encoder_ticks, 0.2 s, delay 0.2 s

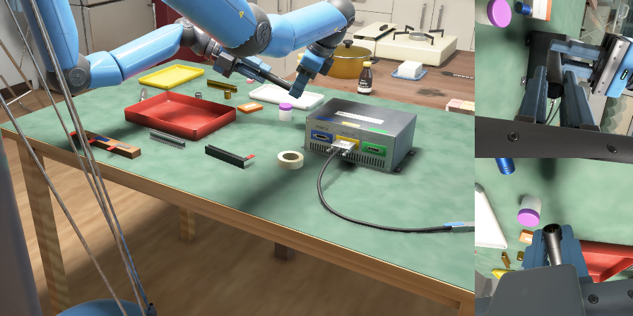R joints -15 46 48 26 -94 68, 635 35 105, -13 42 -90, -79 -59 -16, 19. L joints 6 2 102 55 -66 -159, 579 101 140, 60 -69 -41, 15 -40 90, 19. Torso joints 648. Base. Camera -174 -927 541, 49 75 -45, 84 -55 0
1878,2567,2590,2348,981,2820,19,2118,2073,3207,2675,1295,238,19,648,0,0,2048

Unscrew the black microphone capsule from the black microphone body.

1878,2566,2592,2348,980,2820,0,2116,2071,3207,2675,1301,735,0,648,0,0,2048
